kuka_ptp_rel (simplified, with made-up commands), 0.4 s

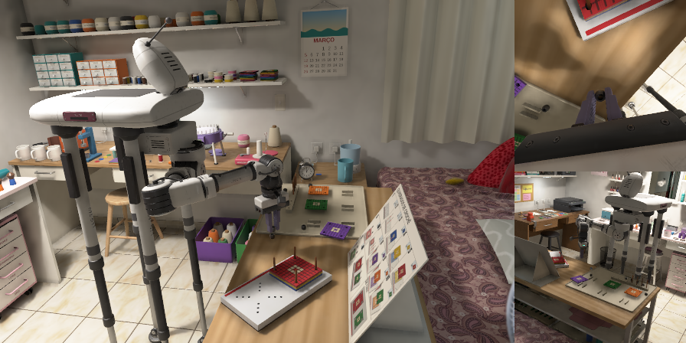R joints 82 97 -80 128 102 -94 87, 595 -106 92, 0 0 -100, -64 -77 0, 18. Torso joints 556. Base. Camera 923 -1232 723, -30 89 -34, 95 30 -5

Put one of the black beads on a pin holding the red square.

PTP_REL {A1 1.45, A2 -0.19, A3 0.64, A4 -14.73, A5 -1.29, A6 -3.38, A7 -15.91}
GRIP(16.4)
